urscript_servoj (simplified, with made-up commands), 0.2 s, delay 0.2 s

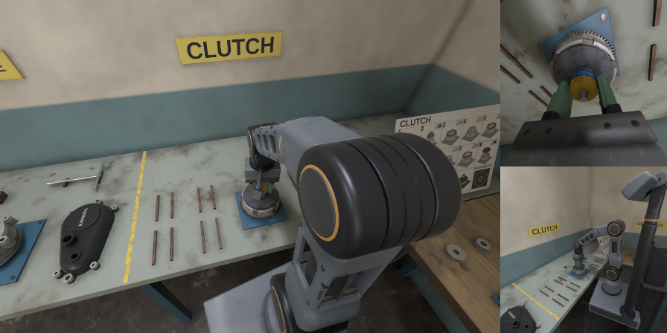R joints 10 -3 128 -1 54 12, 374 -56 107, 1 -1 -100, 38 93 0, 43. Torso joints 382. Base. Head -23 46. Camera 14 134 611, 64 -28 -72, -39 -92 0
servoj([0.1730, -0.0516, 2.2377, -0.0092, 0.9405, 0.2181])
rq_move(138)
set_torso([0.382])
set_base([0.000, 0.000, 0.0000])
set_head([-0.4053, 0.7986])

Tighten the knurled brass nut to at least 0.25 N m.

servoj([0.1725, -0.0565, 2.2435, -0.0107, 0.9372, 1.1283])
rq_move(164)
set_base([0.000, 0.000, 0.0006])
